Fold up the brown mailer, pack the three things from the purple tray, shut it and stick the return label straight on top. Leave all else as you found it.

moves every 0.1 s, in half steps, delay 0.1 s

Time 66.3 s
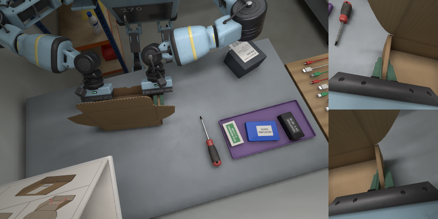C571 R433665297506572431400500491009e355607358 L488665303507572431400500490009e556606356

R584500479499500498500 L573498473498504501500e563496528
R572504483 L559504477
R554510487 L540510484
R532516494 L519516493
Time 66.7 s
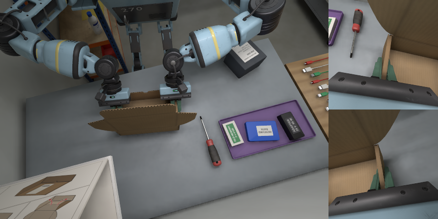C571 R448666293505572431400500492009e371607349 L504667298506572430400500492009e569606362

R516518499501498497521 L503518498501502502521
R508508502 L494508499
R503494501 L497492499
R500484500503500501500 L501480502503500501500
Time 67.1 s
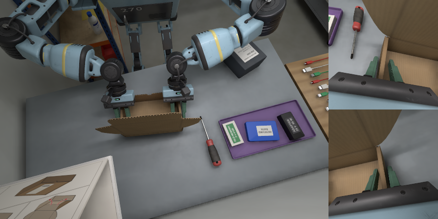C571 R451669292506572431400501491030e375609347 L505669297505572431400500493030e571609363

R499474503506500501500 L504468502508500502500
R496454505515500502500e498488501 L510444501518496503500e504458510
R489434509525500503494e493454512 L524428501527488504500e501446513
R469432522527500502500e476442522 L553436494521468508500
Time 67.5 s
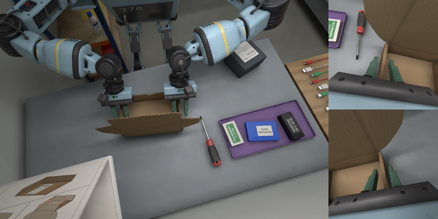C571 R450661293505578437400500492030e374606348 L507659297505578438400499490030e572604364

R447440536526500500500e454460532 L585460488514450507500
R433450540524500501500e443474537 L600468481510442508500
R425460543523500502500e442480539 L601476480508440509500
R424462541521500503500 L601482480507440507500
